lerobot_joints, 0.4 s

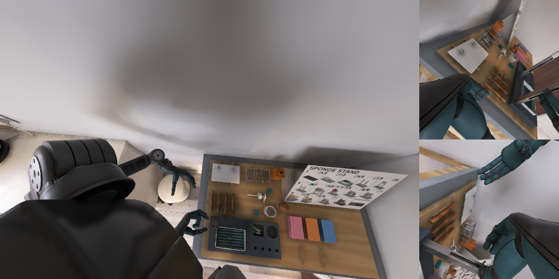R joints -49 8 -57 97 55 69 -149, 116 -20 166, 70 -66 -27, 69 72 1, 29, tips 15 25 124, 23 68 125, 7 69 125, -10 41 66. L joints -52 18 8 113 85 -66 -11, 121 164 116, -44 -83 -35, -87 28 41, 96, tips 15 12 123, 21 -106 124, 4 -106 125, -13 -107 122. Torso joints 706. Base. Camera 197 45 886, 25 30 -92, 77 -64 0
{"right_j1.pos": -49.0, "right_j2.pos": 7.5, "right_j3.pos": -57.3, "right_j4.pos": 97.0, "right_j5.pos": 54.5, "right_j6.pos": 69.2, "right_j7.pos": -149.0, "right_grip.pos": 30, "right_thumb_x.pos": 14.6, "right_thumb_y.pos": 25.0, "right_thumb_z.pos": 124.3, "right_index_x.pos": 23.5, "right_index_y.pos": 68.4, "right_index_z.pos": 125.2, "right_middle_x.pos": 6.5, "right_middle_y.pos": 68.7, "right_middle_z.pos": 125.3, "right_ring_x.pos": -9.8, "right_ring_y.pos": 40.5, "right_ring_z.pos": 66.2, "left_j1.pos": -52.1, "left_j2.pos": 18.2, "left_j3.pos": 7.5, "left_j4.pos": 112.8, "left_j5.pos": 84.8, "left_j6.pos": -66.1, "left_j7.pos": -11.5, "left_grip.pos": 100, "left_thumb_x.pos": 15.1, "left_thumb_y.pos": 12.0, "left_thumb_z.pos": 123.1, "left_index_x.pos": 21.1, "left_index_y.pos": -105.7, "left_index_z.pos": 124.2, "left_middle_x.pos": 4.0, "left_middle_y.pos": -106.2, "left_middle_z.pos": 125.3, "left_ring_x.pos": -12.5, "left_ring_y.pos": -106.9, "left_ring_z.pos": 121.5, "t1.pos": 706.2, "forward.pos": 0.0, "left.pos": 0.0, "turn_left.pos": 0.0}

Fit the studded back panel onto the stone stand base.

{"right_j1.pos": -49.0, "right_j2.pos": 7.5, "right_j3.pos": -57.3, "right_j4.pos": 96.9, "right_j5.pos": 54.5, "right_j6.pos": 69.2, "right_j7.pos": -149.0, "right_grip.pos": 40, "right_thumb_x.pos": 14.6, "right_thumb_y.pos": 18.0, "right_thumb_z.pos": 125.3, "right_index_x.pos": 24.5, "right_index_y.pos": 78.4, "right_index_z.pos": 125.2, "right_middle_x.pos": 6.5, "right_middle_y.pos": 72.7, "right_middle_z.pos": 125.3, "right_ring_x.pos": -9.8, "right_ring_y.pos": 40.5, "right_ring_z.pos": 67.2, "left_j1.pos": -52.1, "left_j2.pos": 18.3, "left_j3.pos": 7.5, "left_j4.pos": 112.8, "left_j5.pos": 84.7, "left_j6.pos": -66.1, "left_j7.pos": -11.5, "left_grip.pos": 100, "left_thumb_x.pos": 15.0, "left_thumb_y.pos": 11.9, "left_thumb_z.pos": 123.1, "left_index_x.pos": 21.1, "left_index_y.pos": -105.6, "left_index_z.pos": 124.2, "left_middle_x.pos": 4.0, "left_middle_y.pos": -106.2, "left_middle_z.pos": 125.3, "left_ring_x.pos": -12.6, "left_ring_y.pos": -106.9, "left_ring_z.pos": 121.5, "t1.pos": 706.2, "forward.pos": 0.1, "left.pos": -0.1, "turn_left.pos": 0.0}
